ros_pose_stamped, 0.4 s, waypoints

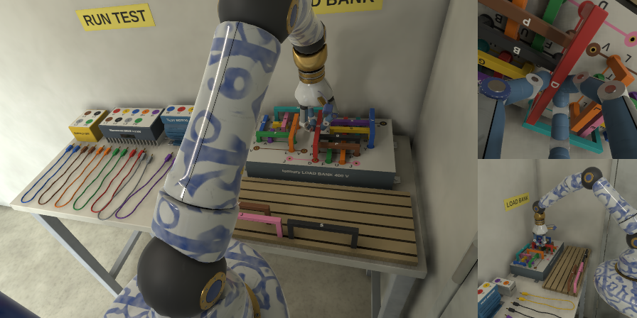R 592 -115 109, 5 -6 -100, 6 100 -5, 4, tips 0 -15 145, 7 6 142, -2 6 145. Base. Camera -96 -185 645, 68 31 -67, 27 -95 -17
pose: {position: {x: 0.5918, y: -0.1147, z: 0.1092}, orientation: {x: 0.029, y: 0.999, z: -0.028, w: 0.024}}
gripper: {position: 0.0042}
thumb: {thumb_x: 0.0000, thumb_y: -0.0151, thumb_z: 0.1454}
index: {index_x: 0.0069, index_y: 0.0055, index_z: 0.1423}
middle: {middle_x: -0.0024, middle_y: 0.0059, middle_z: 0.1445}
base: {forward: 0.0000, left: 0.0000, turn_left: 0.000}

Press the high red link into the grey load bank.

pose: {position: {x: 0.5921, y: -0.1136, z: 0.1003}, orientation: {x: 0.029, y: 0.999, z: -0.029, w: 0.025}}
gripper: {position: 0.0463}
thumb: {thumb_x: 0.0000, thumb_y: 0.0215, thumb_z: 0.1167}
index: {index_x: -0.0285, index_y: -0.0162, index_z: 0.1034}
middle: {middle_x: 0.0336, middle_y: -0.0202, middle_z: 0.0972}
base: {forward: -0.0001, left: 0.0001, turn_left: 0.000}
